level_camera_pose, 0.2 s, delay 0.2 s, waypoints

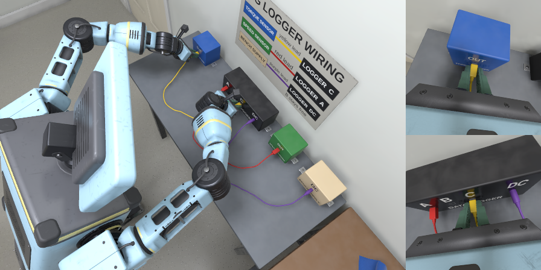R 140 981 578, 59 70 40, 55 1 -84, 15. L -41 981 854, 57 74 37, 55 0 -84, 15. Base. Camera 1836, 0 91 41, 100 0 0
R535745395559570540555501416015 L490745464557574537555500416015 B500500500

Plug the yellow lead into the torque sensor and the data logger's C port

R538745396560570539554501416000 L492745465557573537555500416000 B501499500
